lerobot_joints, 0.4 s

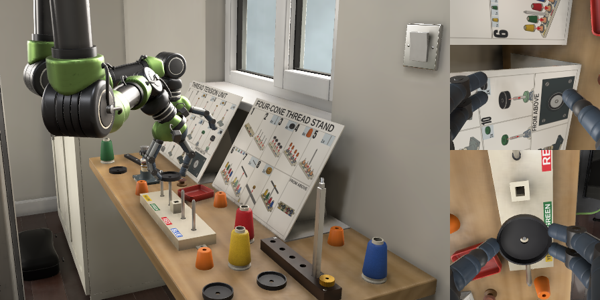R joints -61 -5 99 -33 -74 -120, 315 91 115, -3 -1 -100, -100 -8 3, 50, tips 0 -36 145, 12 32 146, -12 32 146. L joints 15 -12 111 0 -99 -15, 463 301 152, 64 0 -76, -76 0 -64, 81, tips 0 50 146, 12 -48 147, -12 -48 147. Torso joints 726. Base. Camera 28 -1095 513, 33 90 -27, 94 -34 1
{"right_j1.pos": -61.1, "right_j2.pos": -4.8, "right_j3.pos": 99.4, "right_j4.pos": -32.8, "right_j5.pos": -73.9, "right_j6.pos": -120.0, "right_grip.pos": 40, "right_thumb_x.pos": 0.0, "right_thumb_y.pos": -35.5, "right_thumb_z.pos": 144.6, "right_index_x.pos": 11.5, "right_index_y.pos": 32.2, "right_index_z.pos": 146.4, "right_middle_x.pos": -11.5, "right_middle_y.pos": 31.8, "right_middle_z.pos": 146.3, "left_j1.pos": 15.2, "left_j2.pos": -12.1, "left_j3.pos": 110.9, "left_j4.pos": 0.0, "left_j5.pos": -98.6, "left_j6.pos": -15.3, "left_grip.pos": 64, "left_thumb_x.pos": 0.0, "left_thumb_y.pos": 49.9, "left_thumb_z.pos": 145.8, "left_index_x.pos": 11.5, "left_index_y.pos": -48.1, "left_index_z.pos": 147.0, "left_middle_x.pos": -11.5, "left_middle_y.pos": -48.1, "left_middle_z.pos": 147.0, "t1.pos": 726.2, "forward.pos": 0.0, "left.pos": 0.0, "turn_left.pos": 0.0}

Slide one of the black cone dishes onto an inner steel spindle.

{"right_j1.pos": -61.1, "right_j2.pos": -4.9, "right_j3.pos": 98.2, "right_j4.pos": -33.0, "right_j5.pos": -72.9, "right_j6.pos": -119.2, "right_grip.pos": 28, "right_thumb_x.pos": 0.0, "right_thumb_y.pos": -17.9, "right_thumb_z.pos": 141.2, "right_index_x.pos": 11.5, "right_index_y.pos": 18.2, "right_index_z.pos": 143.4, "right_middle_x.pos": -11.5, "right_middle_y.pos": 17.9, "right_middle_z.pos": 143.4, "left_j1.pos": 15.1, "left_j2.pos": -12.1, "left_j3.pos": 110.9, "left_j4.pos": 0.0, "left_j5.pos": -98.6, "left_j6.pos": -15.2, "left_grip.pos": 64, "left_thumb_x.pos": 0.0, "left_thumb_y.pos": 49.9, "left_thumb_z.pos": 146.1, "left_index_x.pos": 11.5, "left_index_y.pos": -48.5, "left_index_z.pos": 147.0, "left_middle_x.pos": -11.5, "left_middle_y.pos": -48.5, "left_middle_z.pos": 147.0, "t1.pos": 726.2, "forward.pos": 0.1, "left.pos": 0.0, "turn_left.pos": 0.0}
